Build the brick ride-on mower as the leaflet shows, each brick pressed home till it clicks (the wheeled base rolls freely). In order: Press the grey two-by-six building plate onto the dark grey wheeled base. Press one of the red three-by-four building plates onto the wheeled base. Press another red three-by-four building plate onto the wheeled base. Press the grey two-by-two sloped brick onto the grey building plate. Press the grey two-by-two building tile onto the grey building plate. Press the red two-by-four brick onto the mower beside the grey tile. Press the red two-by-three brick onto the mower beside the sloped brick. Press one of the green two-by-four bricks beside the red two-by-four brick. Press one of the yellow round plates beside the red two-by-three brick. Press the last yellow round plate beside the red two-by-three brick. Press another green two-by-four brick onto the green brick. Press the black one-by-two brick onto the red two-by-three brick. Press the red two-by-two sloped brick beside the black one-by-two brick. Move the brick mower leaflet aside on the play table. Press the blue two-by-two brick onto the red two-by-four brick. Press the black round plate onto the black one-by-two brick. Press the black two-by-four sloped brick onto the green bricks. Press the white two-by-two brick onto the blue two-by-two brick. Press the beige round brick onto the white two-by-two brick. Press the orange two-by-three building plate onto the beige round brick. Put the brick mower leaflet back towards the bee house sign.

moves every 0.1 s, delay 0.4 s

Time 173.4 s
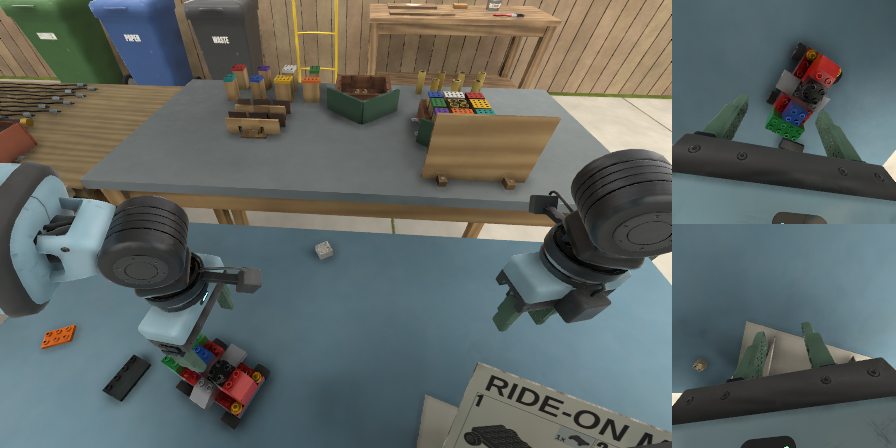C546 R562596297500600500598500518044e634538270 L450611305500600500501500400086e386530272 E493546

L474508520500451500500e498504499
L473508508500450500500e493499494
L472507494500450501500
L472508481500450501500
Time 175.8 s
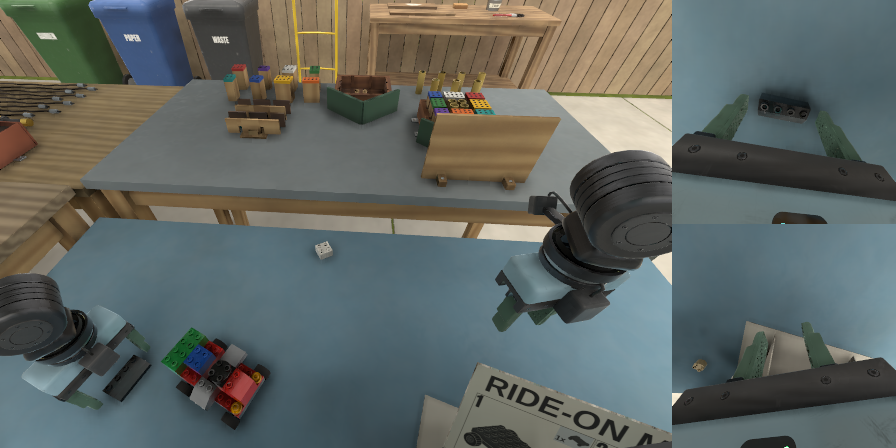C546 R562596297500600500598500518044e634538269 L408637291500600500538500593086e362546241 E493546

R500500500500500500460 L500501500500501500460
R500500500500500500460 L500501500500501500460
R500500500500500500460 L500500500500500500460
L500499500500500500460
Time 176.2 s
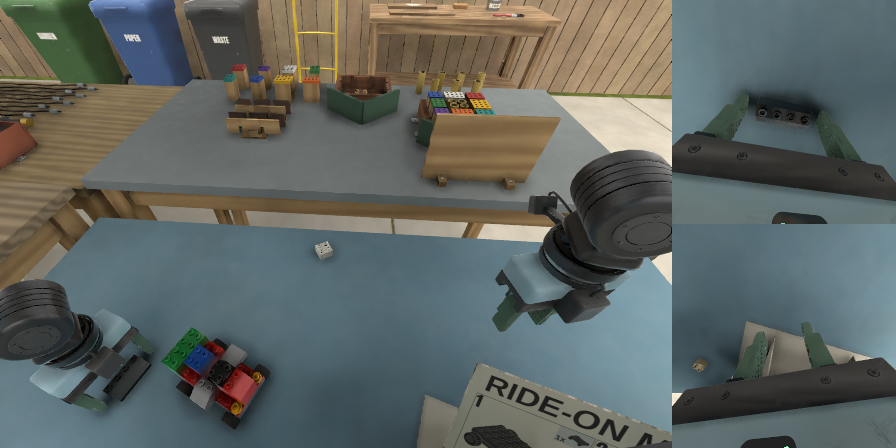C546 R562596297500600500598500518044e634538269 L408638291500600500538500593085e362546242 E493546

L500500500500500500490
L500500500500500500490
R499500501 L500499500500500500490
R493501504501499500500 L500491501
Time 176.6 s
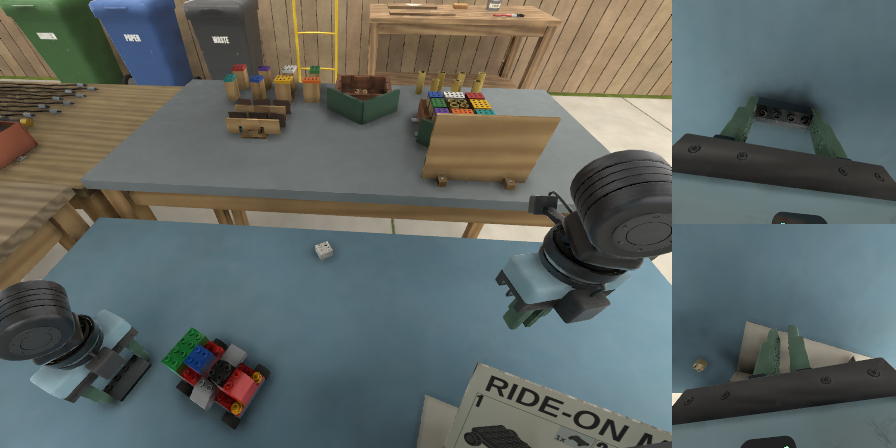C546 R562596297500600500598500518000e634538269 L408638291500600500538500592063e362546242 E493546

R483503508503497501500 L500483505500504500500
R467505516506494501500 L503480522500518500500
R454507524509492502500 L505481540500532500500
R447508528510491503500 L506484552500541500500e519490537
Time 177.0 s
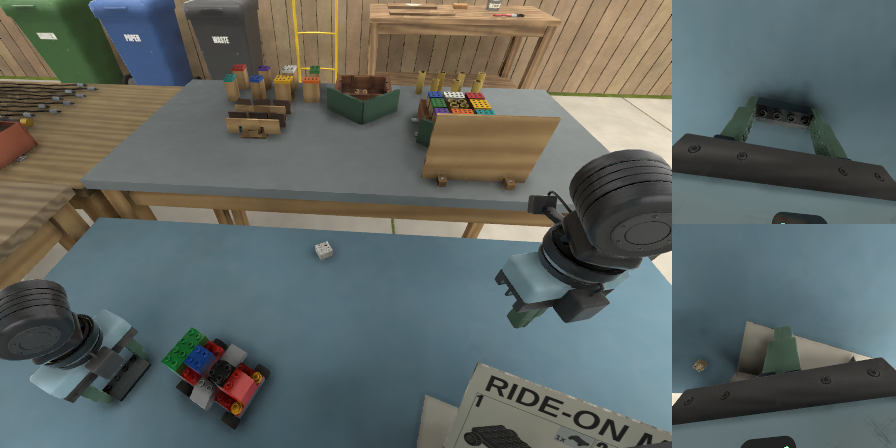C546 R561596298500600501598500519000e633538271 L408637292500600500538500592063e362546241 E493546

R444508527510490503500e458500539 L507488555500545500500e523491539
R442508522510490504500e455501535 L508489553501546501500e525495537
R440508519511490505500e455504531 L508489549501546501500e526498533
R438509512512489505500 L510489542501547500500e524500529
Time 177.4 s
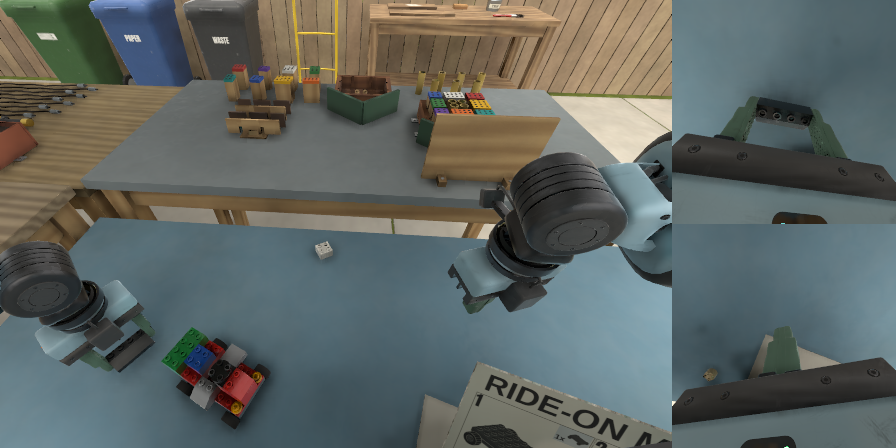C546 R543599307497599512596500529000e621538286 L410629306500600500572500569063e366542251 E493546

R436509504512488506500 L511489533501548500500e520499522
R435509494512488507500 L513489521501549500500
R437510485511488507500 L515489510501549500500
R441508474511489507500 L517489497500549500500
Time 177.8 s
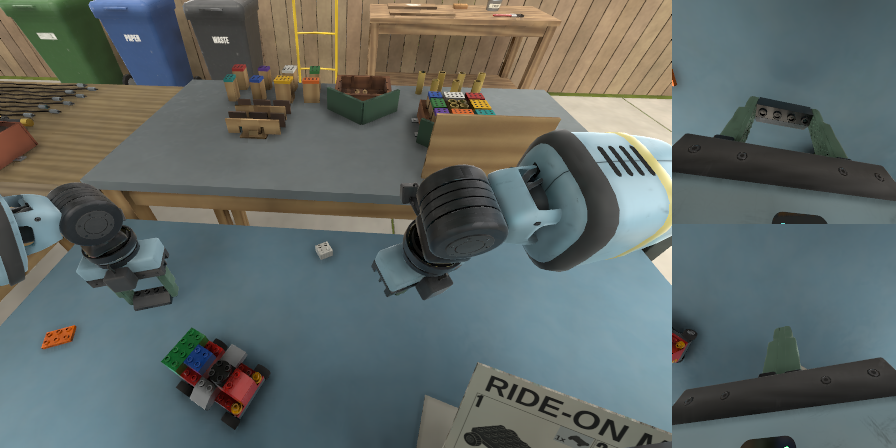C546 R517603314488596526590500544000e600540300 L414624328500600500600500507063e377541265 E493546

R445507466510490507500 L519489485500548501500e499492499
R448507461509489508500 L520489471501548501500e492490492
R450508459509490508500 L522489460500548500500e487491486
R454509461508491507500 L523488452500548500500e487492485
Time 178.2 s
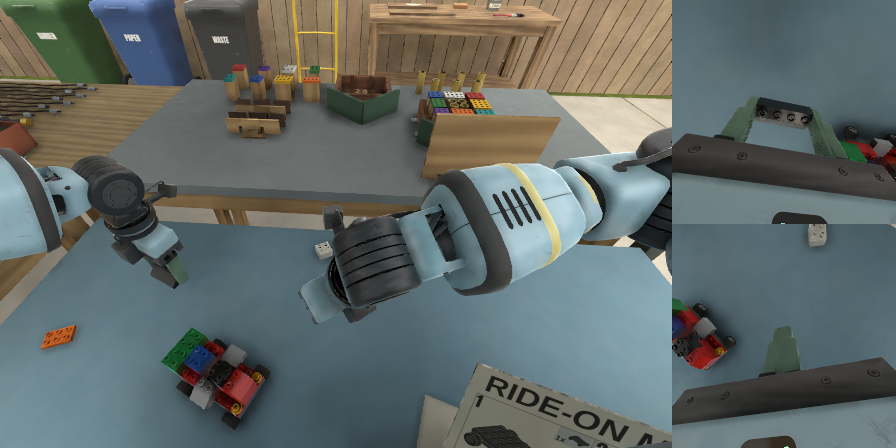C546 R490607308473589538581500559000e579546307 L420619333500600500578500438063e381541270 E493546

R459510466506492506500 L524489448500548500500e489491486
R475513478504494504500 L524492448499546500500e490495488
R490515491 L522493453499542500500e495496493
R499515499 L515504466499530500500e496501496
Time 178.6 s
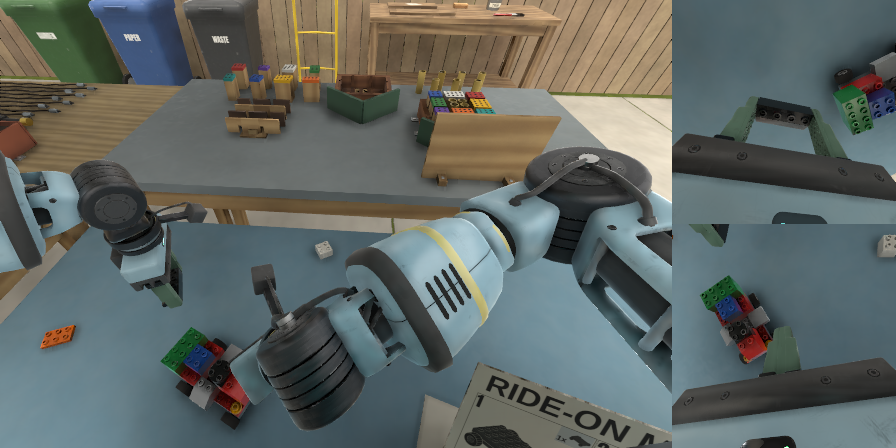C546 R466611289456579544570500571000e556553307 L431614314500600501508501400063e377536265 E493546

R500509501 L508512484500515500500
R500505500 L502512495
R500502500 L501505499
R501501500
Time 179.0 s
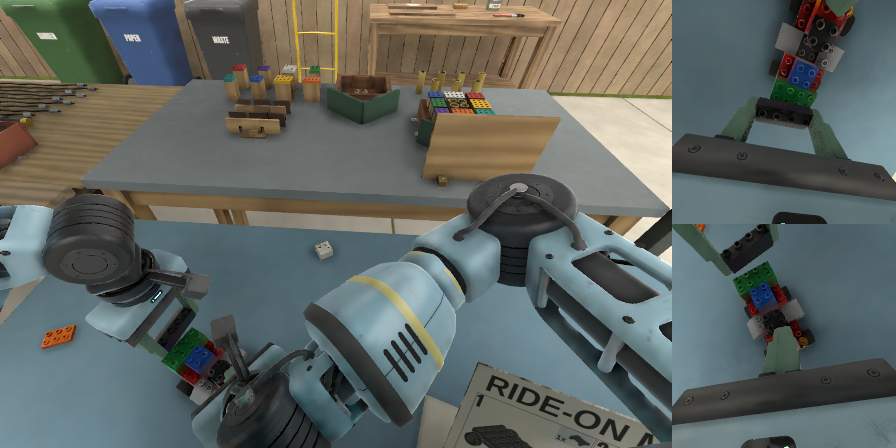C546 R461616285453576544568500574000e549559305 L439613297500600501456500410063e374534261 E493546

L500500500500500500500
hold
hold
hold
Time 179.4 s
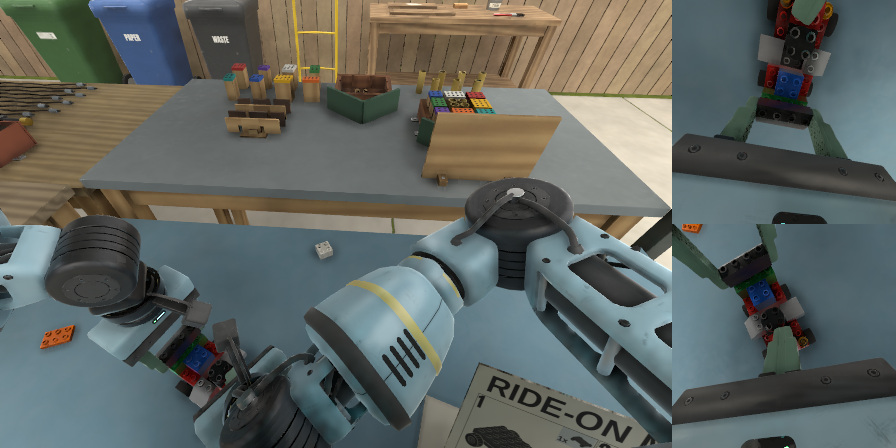C546 R461617285453576544568500574000e549559305 L439615296500600501455500411063e374536262 E493546

hold
R500501500 L499504500
R500502500 L498507500
L499507500
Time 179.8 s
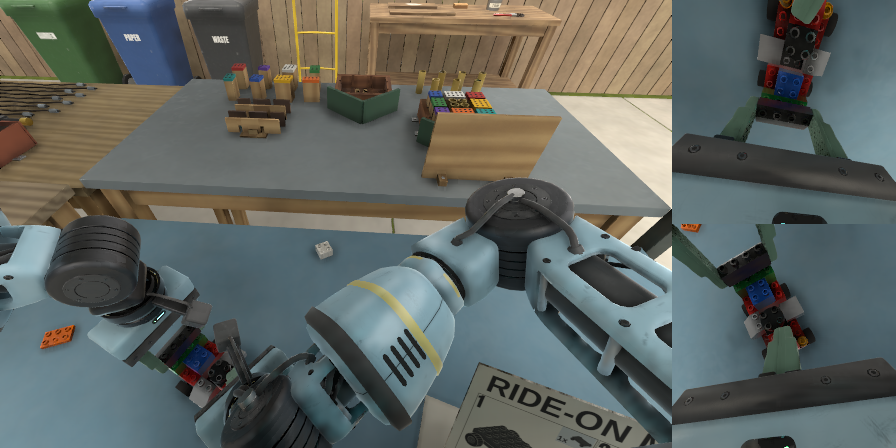C546 R461617285453577544568500574000e549559305 L439615296500600500455500411063e374536262 E493546

L500504500
L501502501
L501501501
L501501501
L501501501
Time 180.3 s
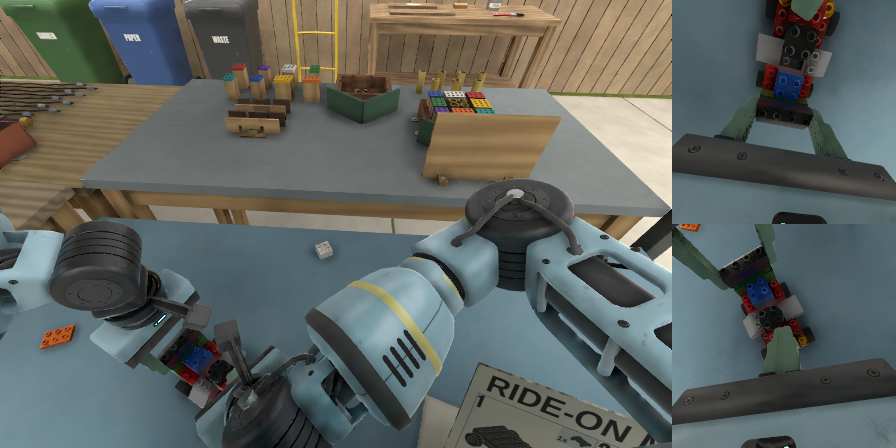C546 R461617285453576544568500573000e549560305 L439617296500600500455500411063e374537262 E493546

L500501500
L499502499
L499505499
L500509499
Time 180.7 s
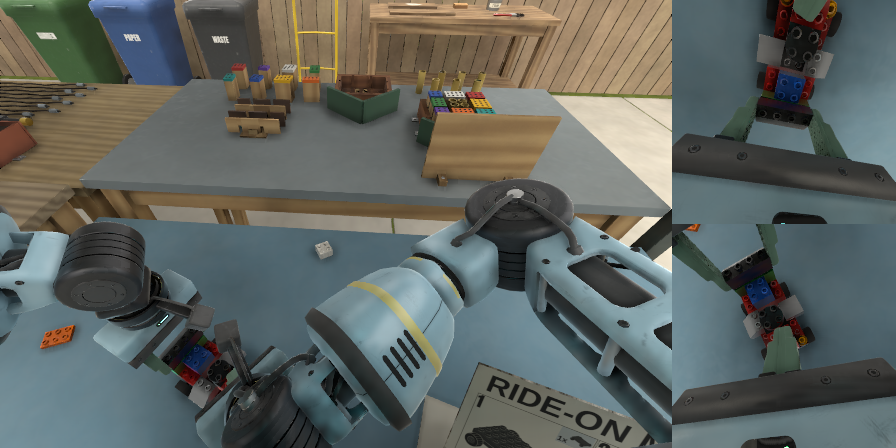C546 R461617285453577544568500573000e549560305 L439618296499600500455500411063e375537262 E493546

L500511500
L499513500
L499514500500500499500
L499513500
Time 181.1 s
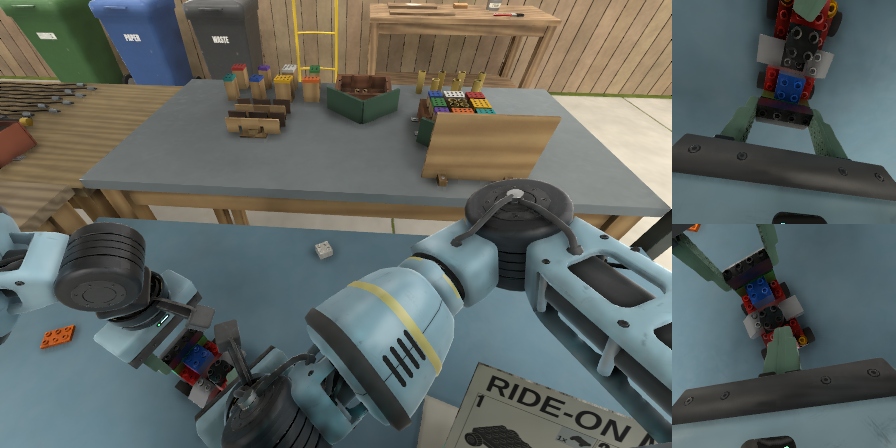C546 R461617285453576544568500573000e549560305 L439618296499600501455500411063e375537263 E493546

L499509500
L499504500
hold
hold
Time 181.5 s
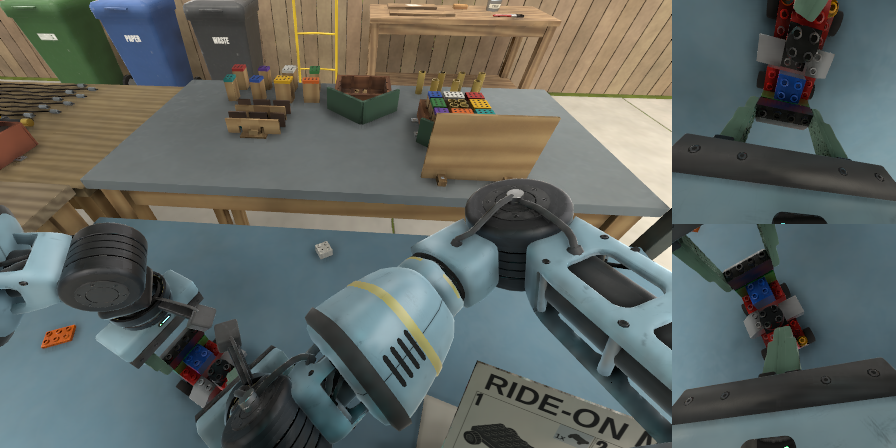C546 R461617285453576544568500573000e549560306 L439618297500600501455501411063e374538263 E493546

L500503499
hold
hold
hold
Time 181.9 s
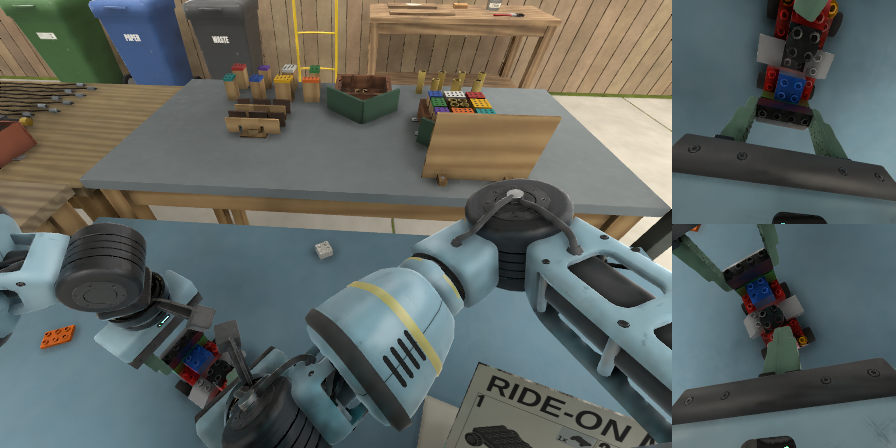C546 R461617285453576544568500574000e549560305 L439618296500600501455501411063e375538262 E493546

hold
L500500500
L499498500
L499495500
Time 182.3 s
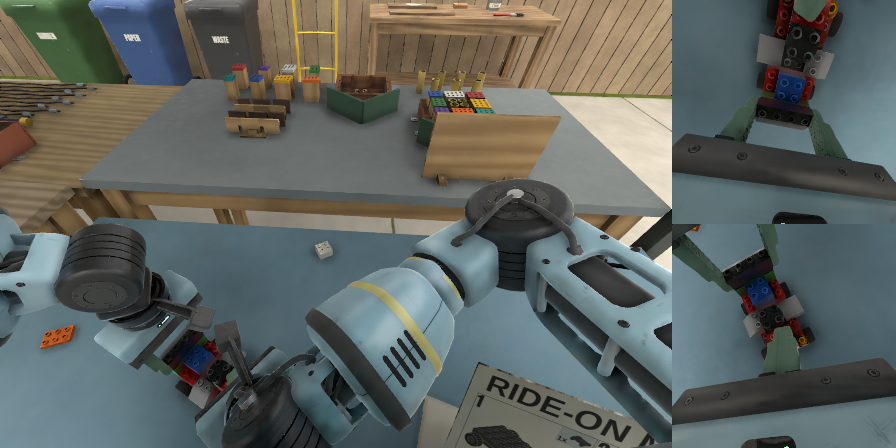C546 R461617285453577544568500574000e549560305 L439618296500600501455501411063e374538262 E493546

L500494500
hold
hold
hold
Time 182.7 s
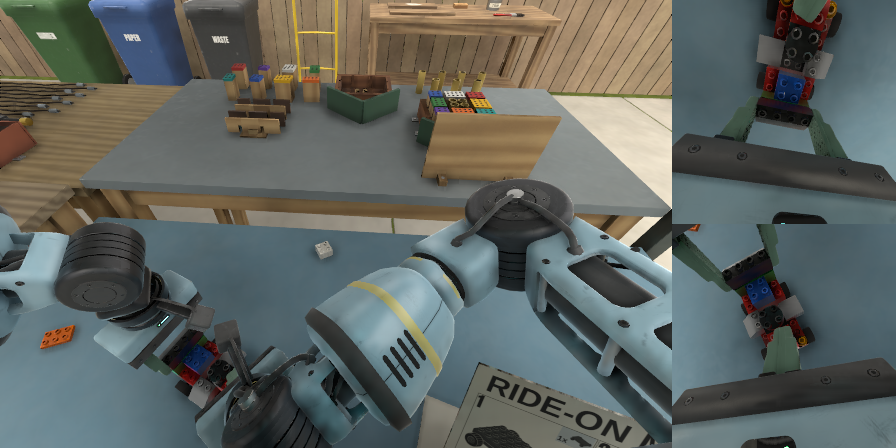C546 R461617285453577544568500574000e549560305 L439617296500600500455500411063e374537262 E493546

R500501500 L499502500500501500500
R500502500 L498504500
L499505500
L501504500
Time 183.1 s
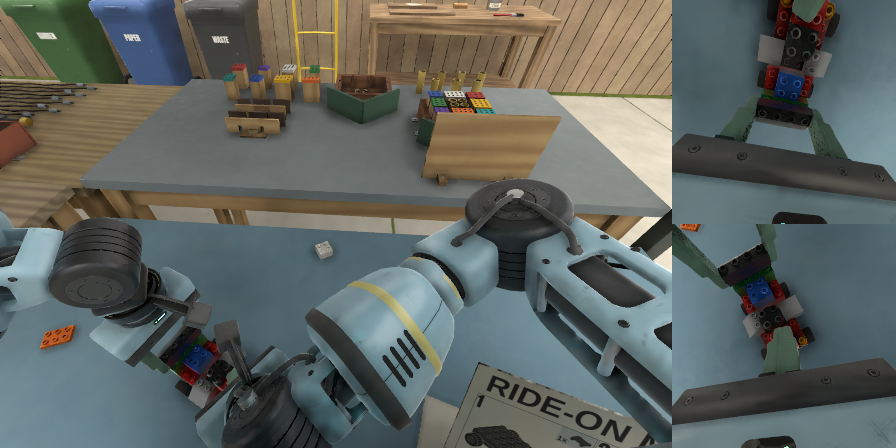C546 R461617285453577544568500573000e549560305 L439616296500600500455500411063e374537262 E493546

L501503500e502498502
L501502501
hold
hold
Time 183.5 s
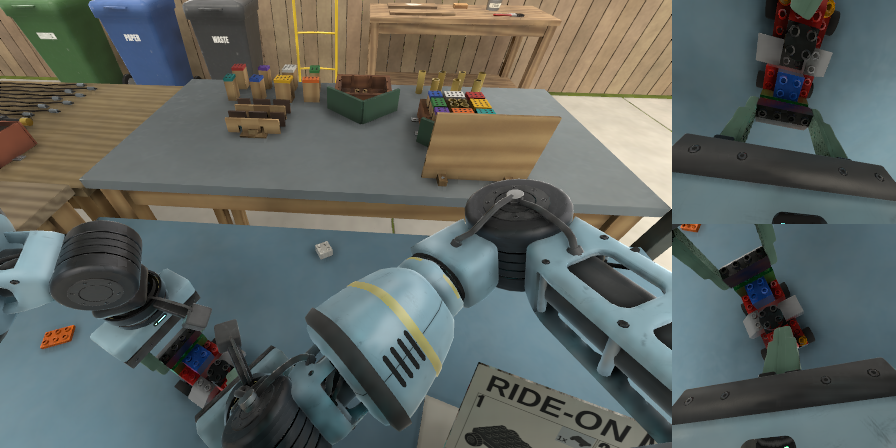C546 R461617285453576544568500573000e549560305 L439618296500600500454500411063e374538262 E493546

hold
L499503499
L499506499
L499509499
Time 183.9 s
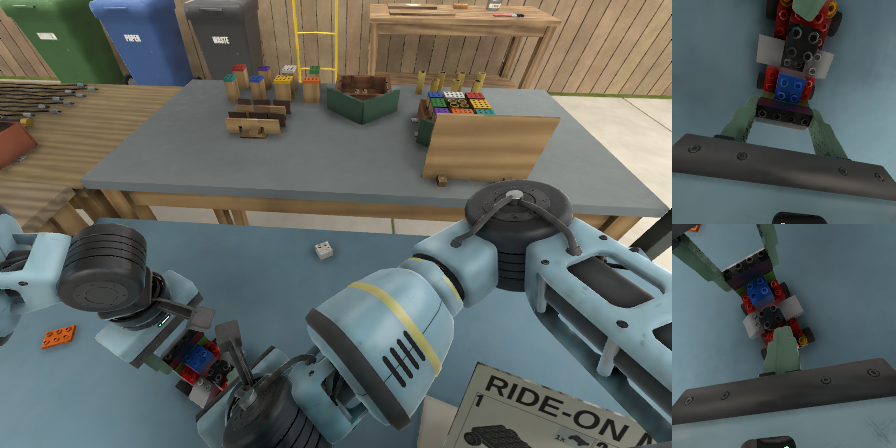C546 R461618285453576544568500573000e549560305 L439618297500600501454500411063e375537262 E493546

L499512500
L499514500
L499515500
L499514500
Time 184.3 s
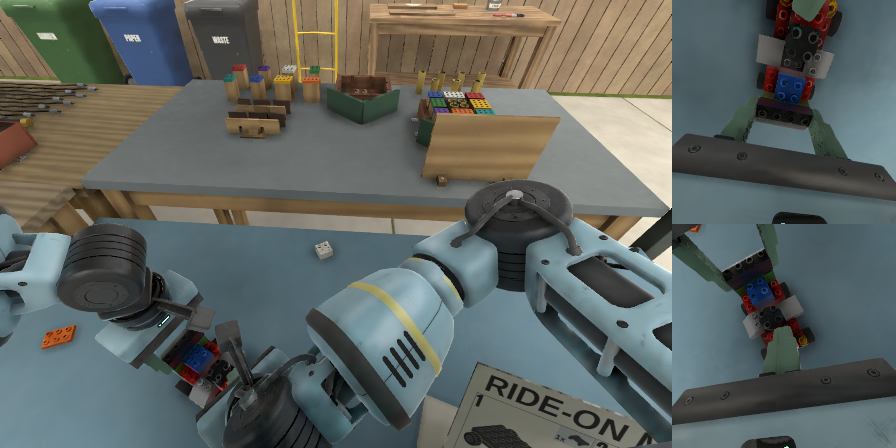C546 R461618285453576544568500573000e549560305 L439618297500600501454501411063e374538263 E493546

L498509500
L499502500
hold
R500502500 L499501499
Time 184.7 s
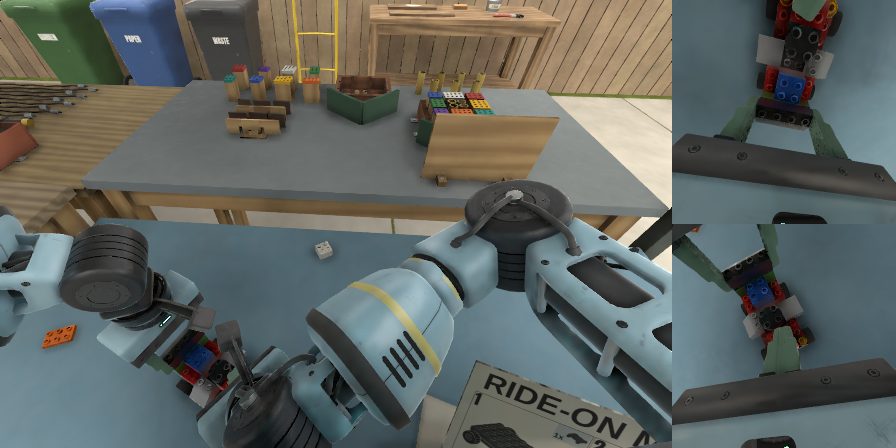C546 R461618285453576544568500573000e549560306 L439619297499600500454500411064e375538263 E493546

hold
hold
L500499500
L500496500
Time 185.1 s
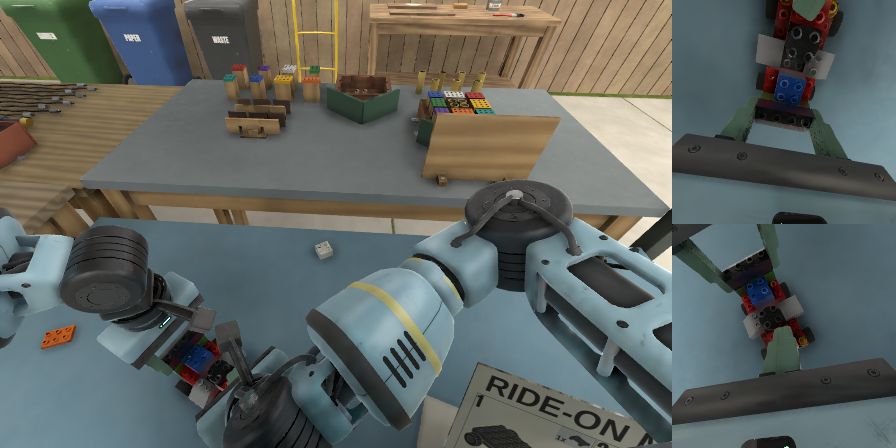C546 R461617285453576544568500573000e549560305 L439619296500600500454500411063e375538262 E493546

L500494500
L500495500
L500497500
hold
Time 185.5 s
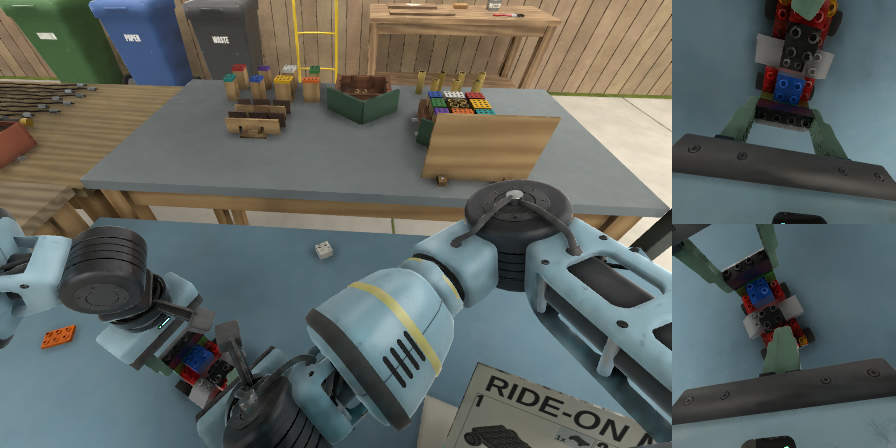C546 R461617285453576544568500573000e549560305 L439619296500600500454500411063e374538262 E493546

hold
hold
L498503501
L497505501
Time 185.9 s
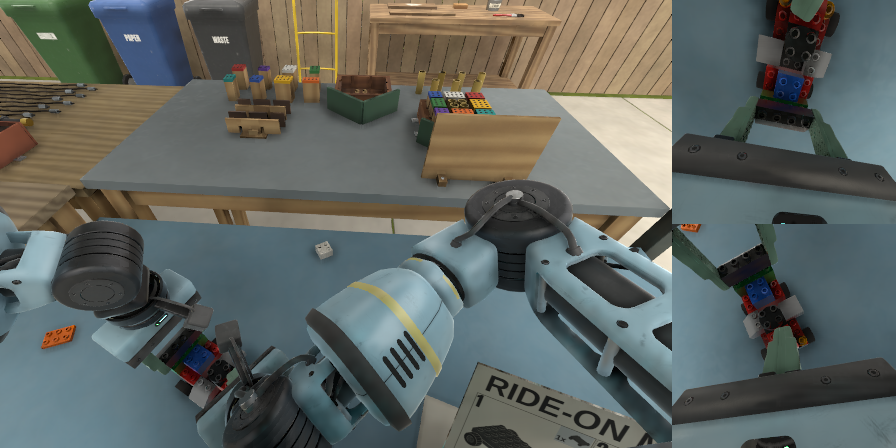C546 R461618285453576544568500573000e549560305 L439617296500600500454500411063e374537262 E493546

L498506500
L500504500
L501502501
L502501501
L501501501
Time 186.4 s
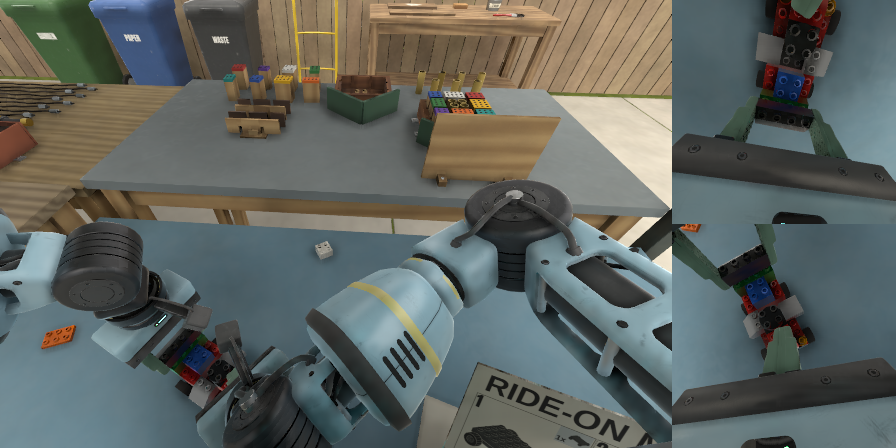C546 R461618285453576544568500573000e549560305 L438618296500600500454500411063e374538261 E493546

L501501501
L500501500
L499502499
L499504499
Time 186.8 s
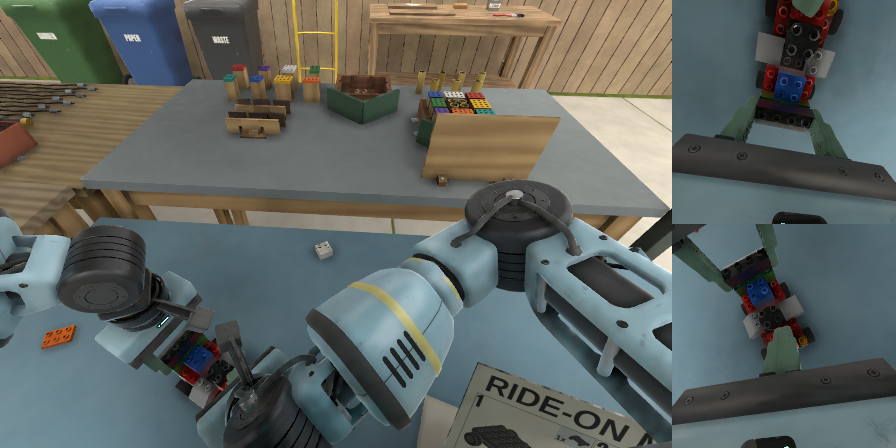C546 R461618285453576544568500573000e549560305 L439619297500600500454500411063e374538262 E493546

L499507499
L500509500
L499511500499500500500
L499511500
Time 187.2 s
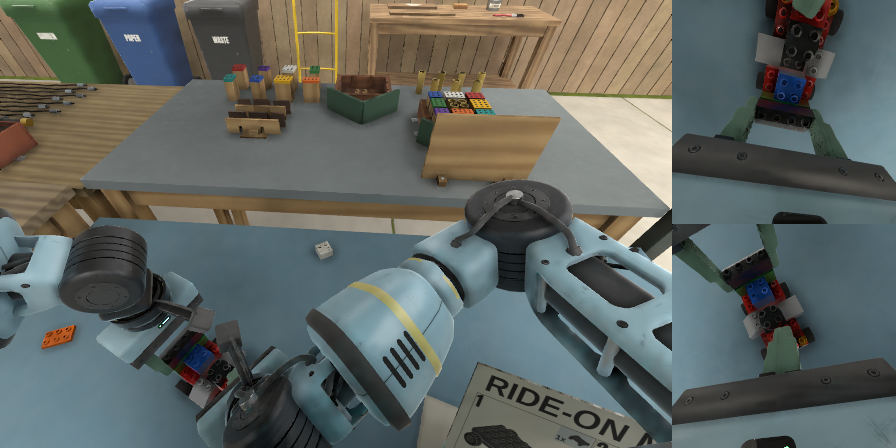C546 R461618285453576544568500573000e549560305 L439619297500600501454501411063e374539262 E493546

hold
L499506500
L499503500
L499502500
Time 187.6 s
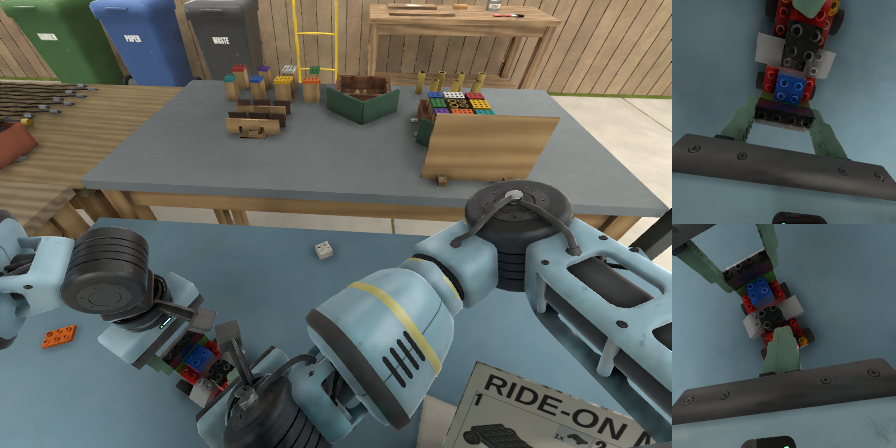C546 R461618285453576544568500573000e549560306 L439620297500600500454500411063e374539263 E493546

hold
hold
hold
hold
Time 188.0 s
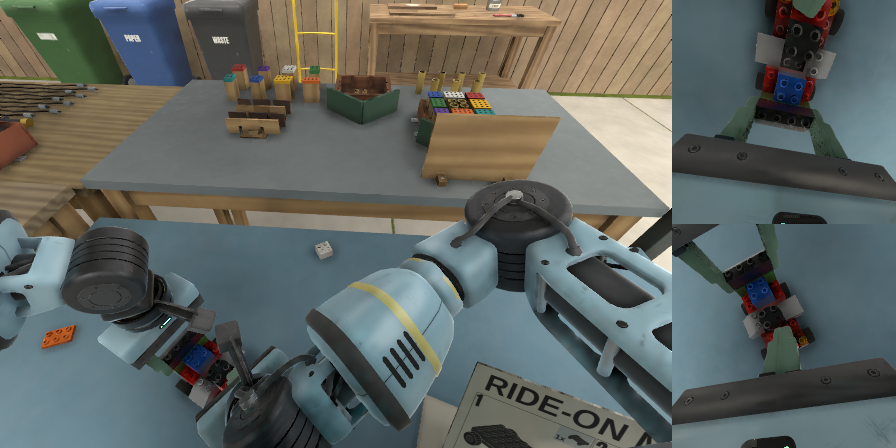C546 R461617285453576544568500573000e549560305 L439620297500600500454500411063e374539262 E493546

hold
L500502499500500500510
Le501497501
L500501500
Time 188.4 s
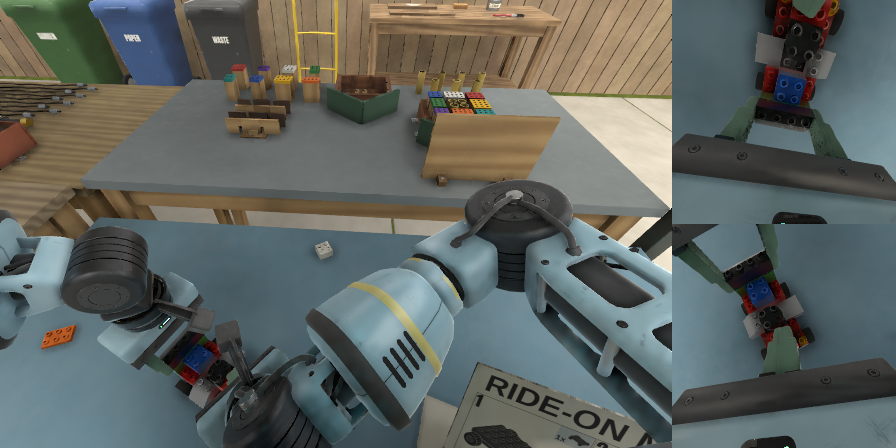C546 R461618285453576544568500573000e549560305 L439620297500600500454500411063e374539262 E493546

hold
L500494500
L500484500
L496479502
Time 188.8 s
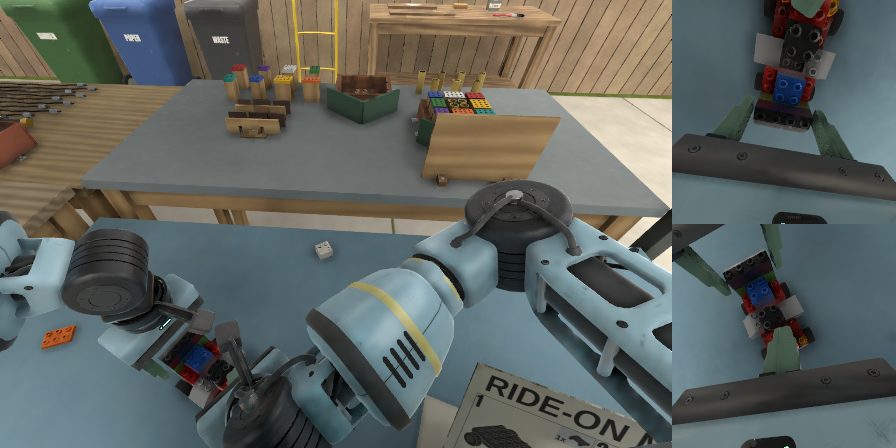C546 R461618285453576544568500573000e549560305 L439620296500600500454500411073e375538263 E493546

L491483505
L491489506
L495496503
hold
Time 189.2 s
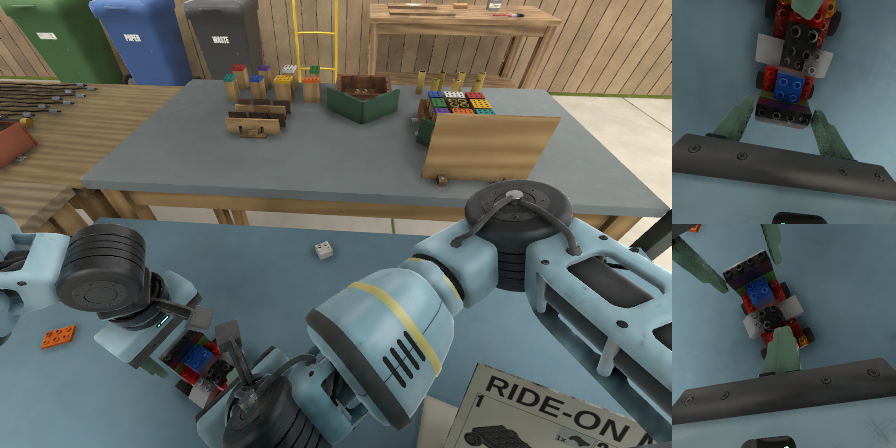C546 R461618285453576544568500573000e549560305 L438615297500600500454500411073e374536261 E493546

hold
hold
L500500500500500500468
hold
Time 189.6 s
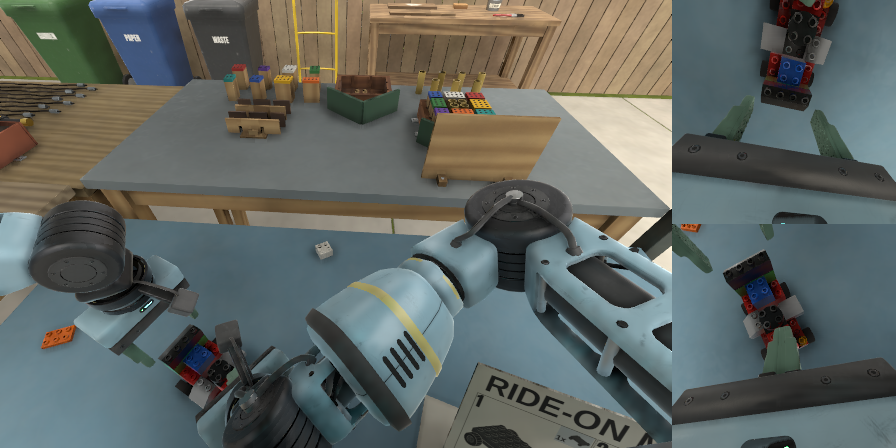C546 R461618285453576544568500573000e549560305 L436612298500600500454500411073e373535259 E493546

hold
hold
L499501500
L499503500
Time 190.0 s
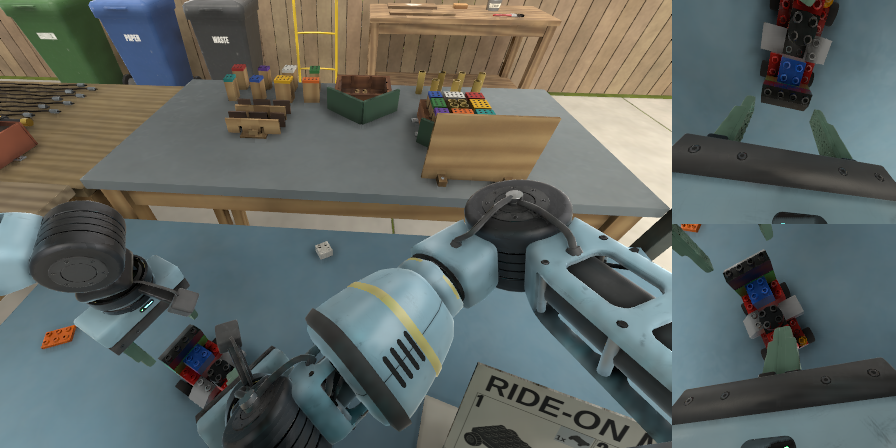C546 R461618285453576544568500573000e549560305 L436612298500600500454500411056e373535259 E493546

L500506500
L500511500
L500514500
L500513500
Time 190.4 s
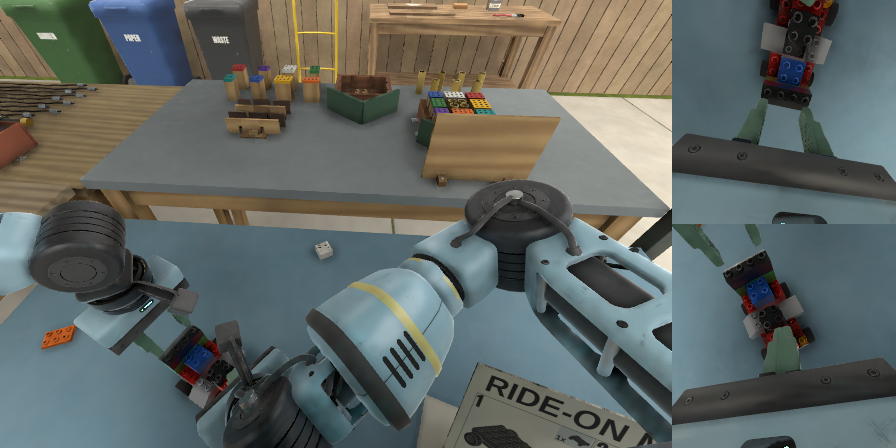C546 R461618285453576544568500573000e549560305 L436612298500600500454500411041e372535259 E493546

L500514501
L499515501
L499513501
L498506501
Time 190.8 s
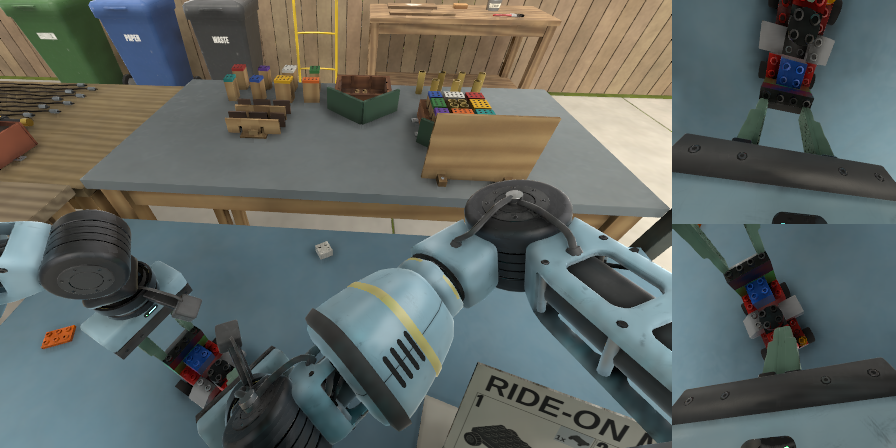C546 R461618285453576544568500573000e549560305 L436615298500600500454500411041e373537260 E493546

L499497501e500495499
L499492501
L500489500
hold
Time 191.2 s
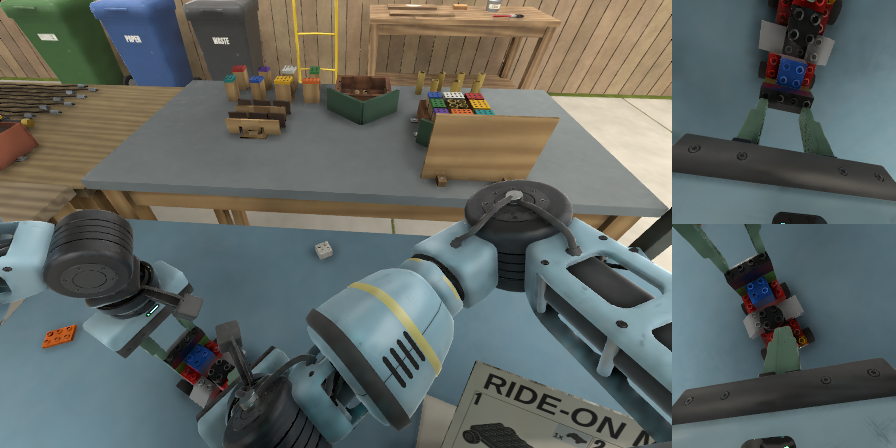C546 R461618285453576544568500573000e549560306 L436615299500600500453500412041e373537261 E493546

hold
hold
hold
L500499500
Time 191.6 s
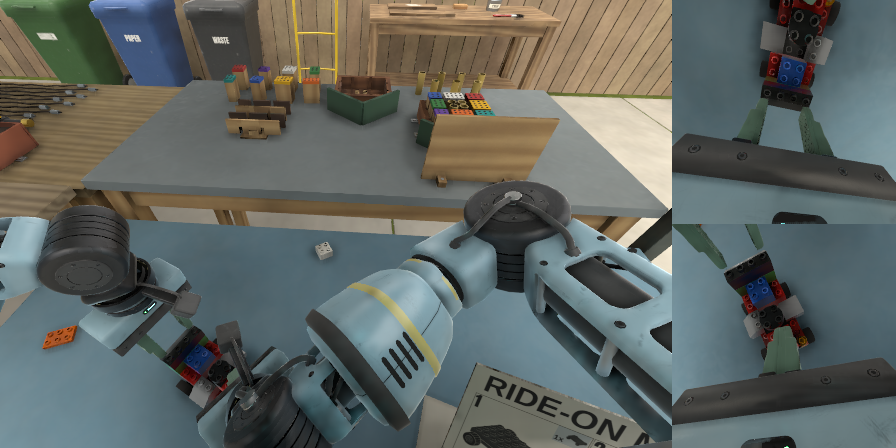C546 R461618285453576544568500573000e549560305 L436613298500600500454500411041e372535260 E493546

R500500501 L500497500500500500513
R501492501 L500490501
R507482504499501499500 L504484505500498499500
R527478512496505496500 L518486519499492497500
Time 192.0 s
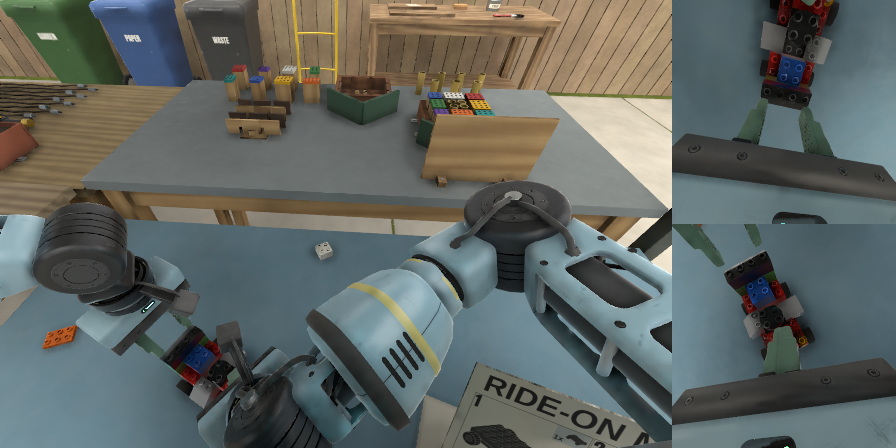C546 R461618285453576544568500574000e549560305 L436613298500600500454500411041e373535260 E493546

R547478521493509493500 L532494535498485496500e528497532
R559478525491511492500 L542504546497481495500e538503540
R563477524490511492500 L545511550498479493500e539510537
R563476521489511492500 L546514550499479493500e543514535
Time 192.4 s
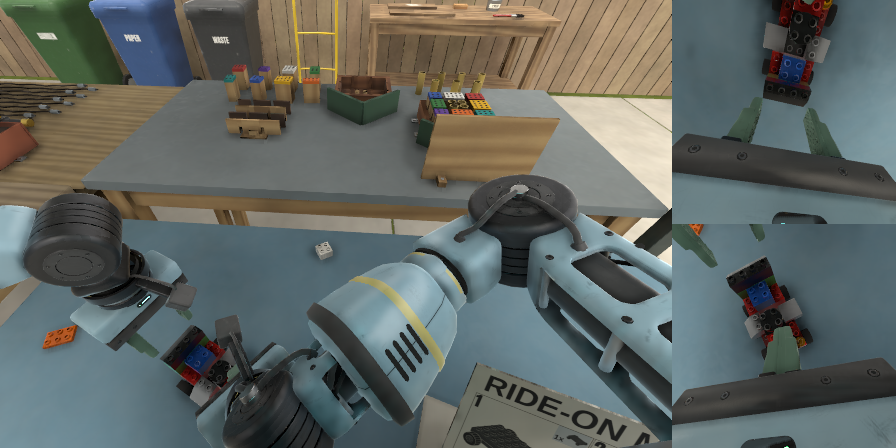C546 R464613286454578543569500573000e554555307 L437608300501600500456501410054e375533262 E493546

R563477517489512492500 L546516550500478493500e544517531
R565477513489512493500 L546517551500478493500e544520526
R566476509488512493500 L545516552501478492500e548519524
R567476504488512493500 L545516552502479493500
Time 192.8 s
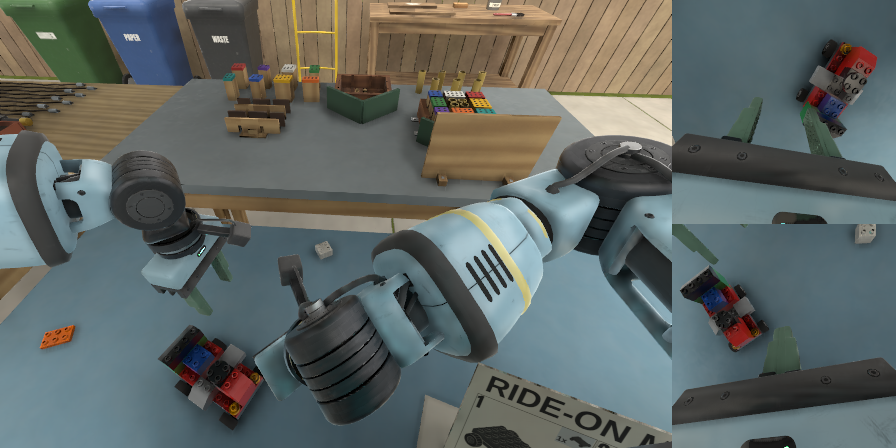C546 R492602298473589537581500559000e579544307 L458610322511599498487500401054e392536278 E493546

R566476501488511494500 L544515551502479493500
R563478497488511495500 L540518546502481494500
R559479494489510496500 L534520540503483495500
R558479491489510496500e540493459 L522521527503488497500
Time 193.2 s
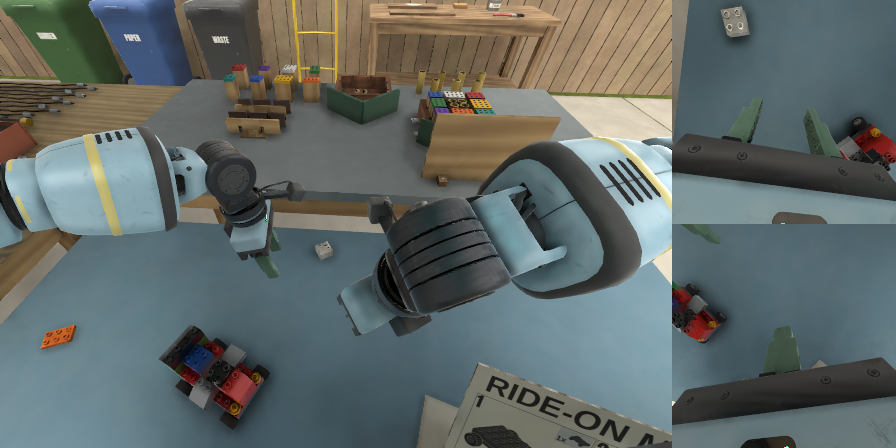C546 R517592302486595527589500546000e605535297 L475616342520598503516499401054e413544289 E493546

R558478489489510496500 L509521513
R547482491491508497500 L501515505
R531489494493506498500 L499507501
R516495497
